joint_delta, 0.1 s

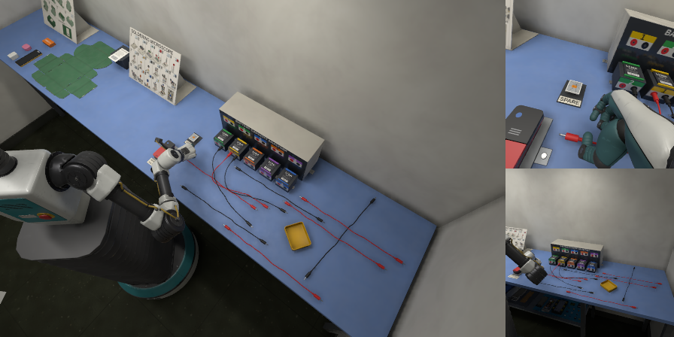R joints -32 37 122 -1 -54 87, 334 -366 46, 28 27 -92, 66 -75 -2, 10, tips 17 29 106, 18 65 107, 6 43 74, -10 41 66, -21 39 60. Torso joints 442. Base. Camera -420 -709 1207, 49 0 -87, -5 -100 -3

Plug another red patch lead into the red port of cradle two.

R487491468521594423500t500500499i500500500m500500500r500500500l500500500 B500500500
